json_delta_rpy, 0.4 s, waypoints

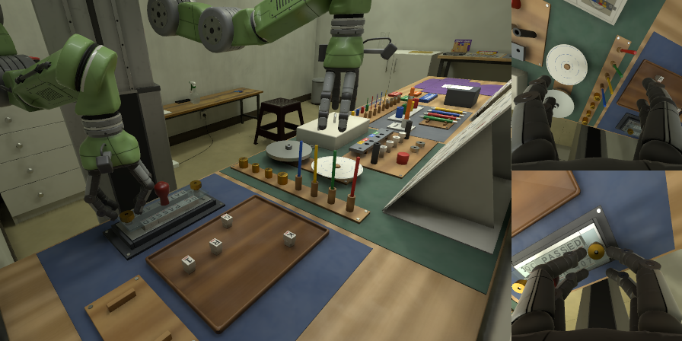R 350 -70 866, 0 -1 -100, -20 -98 1, 27, tips 18 -22 146, 18 22 146, -18 22 147, -18 -21 146. L 465 364 996, 0 0 -100, 57 -82 0, 126, tips 18 74 147, 18 -74 147, -18 -74 147, -18 74 147. Base. Camera 883 -100 1172, -76 46 -45, 53 85 -3

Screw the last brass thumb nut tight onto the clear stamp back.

{"right": {"position": {"x": -0.9, "y": -1.7, "z": -0.4}, "rotation": {"roll": 0.0, "pitch": 0.1, "yaw": 5.0}, "grip": 0.17, "thumb": {"thumb_x": 0.0, "thumb_y": 4.0, "thumb_z": 0.0}, "index": {"index_x": 0.0, "index_y": -5.0, "index_z": 0.0}, "middle": {"middle_x": 0.0, "middle_y": -5.0, "middle_z": 0.0}, "ring": {"ring_x": 0.0, "ring_y": 4.0, "ring_z": 0.0}}, "left": {"position": {"x": 0.2, "y": 0.0, "z": -0.1}, "rotation": {"roll": 0.1, "pitch": 0.0, "yaw": 0.0}}, "base": {"forward": 0.0, "left": 0.1, "turn_left": 0.0}}
